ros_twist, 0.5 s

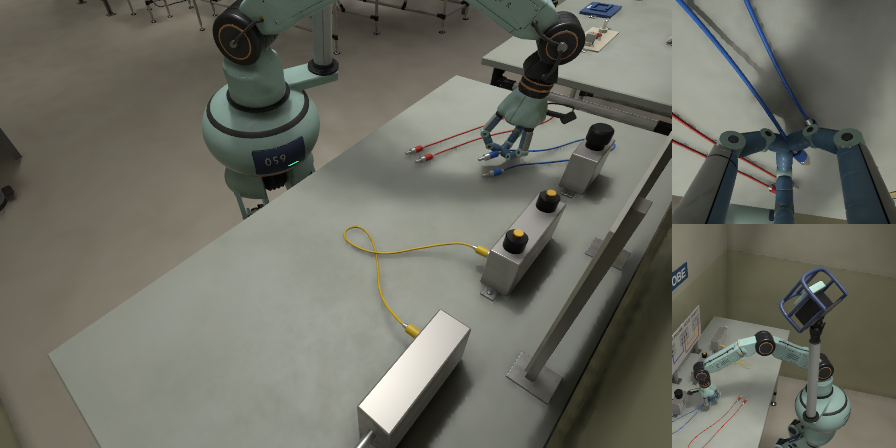R 414 413 892, -9 -16 -98, 34 -93 12, 0, tips 0 0 131, 8 6 131, -8 5 131. Camera 941 -205 1430, -66 26 -71, 42 90 -6

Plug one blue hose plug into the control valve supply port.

twist: {linear: {x: 0.025, y: -0.051, z: 0.048}, angular: {x: -0.07, y: 0.01, z: 0.73}}
gripper: {position: 0.000}
thumb: {thumb_x: 0.000, thumb_y: 0.000, thumb_z: 0.000}
index: {index_x: 0.000, index_y: 0.000, index_z: 0.000}
middle: {middle_x: 0.000, middle_y: 0.000, middle_z: 0.000}
